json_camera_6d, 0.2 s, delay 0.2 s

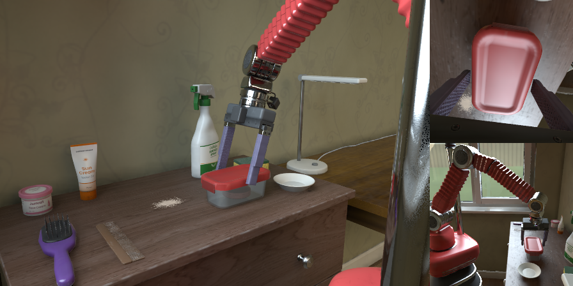R 50 74 892, -23 97 5, 59 18 -79, 107. Camera 349, -1 -97 -23
{"arm": {"position": [0.050, 0.074, 0.892], "rotation": [0.772, 0.153, 0.617, 0.592, 0.179, -0.786], "gripper": 0.107}}

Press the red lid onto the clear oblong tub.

{"arm": {"position": [0.044, 0.058, 0.883], "rotation": [0.772, 0.153, 0.618, 0.593, 0.178, -0.785], "gripper": 0.107}}
